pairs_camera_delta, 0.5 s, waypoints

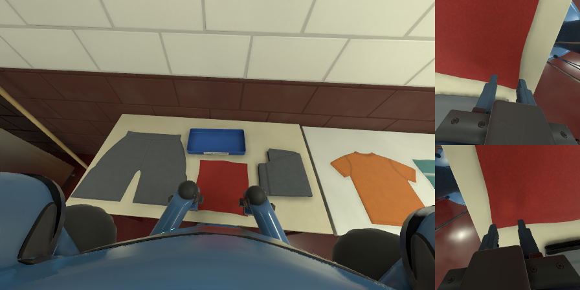R 143 315 730, 0 56 83, 8 -83 56, 37. L -111 300 740, 0 57 82, -7 82 -56, 37. Base. Camera 1647, 0 -56 -83

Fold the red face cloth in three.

R: position x=-9 y=+23 z=+21 rotation rx=-0.1 ry=+0.1 rz=+0.1 | L: position x=-8 y=+18 z=+25 | base forward=+0 left=+0 turn_left=+0.0
